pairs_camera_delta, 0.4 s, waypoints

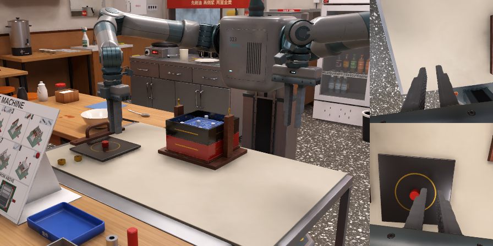R -247 23 1412, 1 96 29, 73 19 -66, 19. L 316 -2 1156, 1 96 29, -77 -18 61, 19. Base. Camera 517, -1 -96 -29

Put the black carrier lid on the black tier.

R: position x=-45 y=+25 z=+15 rotation rx=+0.1 ry=-4.1 rz=-0.9 | L: position x=+0 y=+0 z=+0 | base forward=+0 left=+0 turn_left=+0.0
